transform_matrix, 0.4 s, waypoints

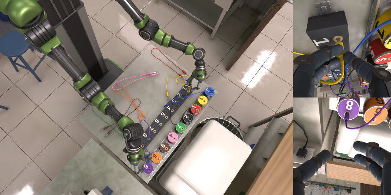R 836 -339 223, 53 -2 -85, -24 96 -17, 36, tips 0 -27 146, 12 26 147, -12 26 146. L 744 228 89, 6 -53 -85, 97 -19 18, 0, tips 0 10 146, 12 -7 147, -12 -8 146. Base. Camera 855 -362 1369, -21 26 -94, 76 65 1
right matrix: -0.811 -0.240 0.533 0.836 -0.295 0.955 -0.020 -0.339 -0.504 -0.173 -0.846 0.223; gripper: 0.036; thumb: 0.000 -0.027 0.146; index: 0.012 0.026 0.147; middle: -0.012 0.026 0.146
left matrix: 0.254 0.965 0.057 0.744 0.827 -0.186 -0.531 0.228 -0.502 0.182 -0.846 0.089; gripper: 0.000; thumb: 0.000 0.010 0.146; index: 0.012 -0.007 0.147; middle: -0.012 -0.008 0.146
base: 0.000 0.000 0.000

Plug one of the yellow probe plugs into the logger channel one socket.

right matrix: -0.812 -0.240 0.532 0.837 -0.295 0.955 -0.020 -0.339 -0.504 -0.173 -0.846 0.222; middle: -0.012 0.026 0.147
left matrix: 0.250 0.967 0.047 0.741 0.826 -0.187 -0.531 0.226 -0.505 0.171 -0.846 0.062; thumb: 0.000 0.002 0.143; index: 0.012 -0.004 0.145; middle: -0.012 -0.001 0.144
